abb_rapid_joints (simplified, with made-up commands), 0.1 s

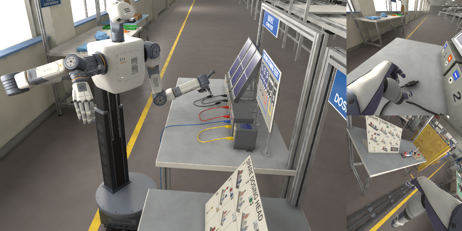R joints 107 104 -83 139 73 -89 57, 364 -422 325, 0 0 -100, 91 -42 0, 96, tips 15 -12 123, 21 106 124, 4 106 125, -13 107 122, -28 104 102. L joints -2 9 50 107 -42 -95 117, 213 673 59, 17 59 -79, 96 -28 0, 26, tips 15 -18 124, 15 -76 125, 6 -43 74, -10 -40 66, -21 -39 59. Torso joints 780. Base. Camera 1333 -987 863, -59 67 -45, 75 66 0
T_ROB_R: MoveAbsJ [107.2,103.7,-83.2,138.8,73.4,-89.1,57.2], v10, fine, tool0;
T_ROB_R: g_MoveTo 96.0;
T_ROB_R: Set_thumb [14.9,-12.0,123.1];
T_ROB_R: Set_index [21.1,105.7,124.2];
T_ROB_R: Set_middle [4.0,106.3,125.3];
T_ROB_R: Set_ring [-12.5,106.7,121.6];
T_ROB_R: Set_little [-28.1,104.4,102.2];
T_ROB_L: MoveAbsJ [-1.7,9.0,50.1,107.3,-41.9,-95.0,116.6], v10, fine, tool0;
T_ROB_L: g_MoveTo 26.4;
T_ROB_L: Set_thumb [14.9,-18.1,124.5];
T_ROB_L: Set_index [15.4,-75.6,125.5];
T_ROB_L: Set_middle [6.4,-43.5,74.1];
T_ROB_L: Set_ring [-9.8,-40.2,66.0];
T_ROB_L: Set_little [-21.1,-38.6,59.3];
Set_torso [780.0];
Set_base [0.0,0.0,0.0];

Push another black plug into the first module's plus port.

T_ROB_R: MoveAbsJ [107.1,103.7,-83.2,138.9,73.4,-89.2,57.3], v10, fine, tool0;
T_ROB_L: MoveAbsJ [-1.7,10.3,50.9,104.5,-41.0,-93.6,117.7], v150, fine, tool0;
T_ROB_L: g_MoveTo 19.1;
T_ROB_L: Set_thumb [14.9,-23.1,124.5];
T_ROB_L: Set_index [15.4,-70.6,125.5];
T_ROB_L: Set_middle [6.4,-43.5,74.2];
T_ROB_L: Set_ring [-9.9,-40.3,65.8];
T_ROB_L: Set_little [-20.8,-38.7,59.3];
